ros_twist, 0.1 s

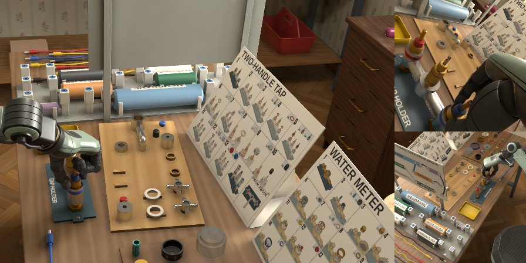R 475 67 97, 3 4 -100, 70 71 5, 16, tips 21 31 149, 22 78 151, 8 54 84, -13 50 74. Base. Camera 620 -978 929, 10 83 -55, 99 -6 9

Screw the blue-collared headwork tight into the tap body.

twist: {linear: {x: 0.000, y: 0.000, z: 0.000}, angular: {x: 0.00, y: 0.00, z: 0.00}}
gripper: {position: 0.009}
thumb: {thumb_x: -0.050, thumb_y: 0.041, thumb_z: 0.000}
index: {index_x: 0.059, index_y: -0.037, index_z: 0.000}
middle: {middle_x: 0.000, middle_y: 0.000, middle_z: 0.000}
ring: {ring_x: 0.000, ring_y: 0.000, ring_z: 0.000}
cmd_vel: {linear: {x: 0.000, y: 0.000}, angular: {z: 0.00}}
